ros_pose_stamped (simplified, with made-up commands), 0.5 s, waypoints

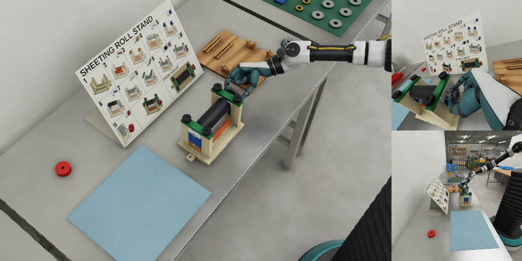R 492 -516 109, 57 63 -52, 75 -67 1, 30, tips 13 16 124, 15 76 125, 6 45 63, -10 43 56, -22 42 50. Base. Camera 653 416 1233, -2 -57 -82, -100 4 0
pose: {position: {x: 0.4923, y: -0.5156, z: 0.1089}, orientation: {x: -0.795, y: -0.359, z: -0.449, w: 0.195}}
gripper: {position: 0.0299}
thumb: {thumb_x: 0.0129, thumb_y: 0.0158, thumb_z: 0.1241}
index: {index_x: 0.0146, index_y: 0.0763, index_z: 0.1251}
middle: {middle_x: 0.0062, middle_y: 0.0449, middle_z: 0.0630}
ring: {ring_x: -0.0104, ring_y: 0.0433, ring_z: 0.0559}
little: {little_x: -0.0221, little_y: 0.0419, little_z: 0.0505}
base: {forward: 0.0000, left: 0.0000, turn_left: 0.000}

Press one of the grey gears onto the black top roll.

pose: {position: {x: 0.4942, y: -0.5135, z: 0.1084}, orientation: {x: -0.794, y: -0.359, z: -0.450, w: 0.195}}
gripper: {position: 0.0148}
thumb: {thumb_x: 0.0157, thumb_y: 0.0375, thumb_z: 0.1201}
index: {index_x: 0.0176, index_y: 0.0561, index_z: 0.1209}
middle: {middle_x: 0.0062, middle_y: 0.0450, middle_z: 0.0630}
ring: {ring_x: -0.0108, ring_y: 0.0428, ring_z: 0.0558}
little: {little_x: -0.0217, little_y: 0.0419, little_z: 0.0504}
base: {forward: -0.0001, left: -0.0001, turn_left: 0.000}
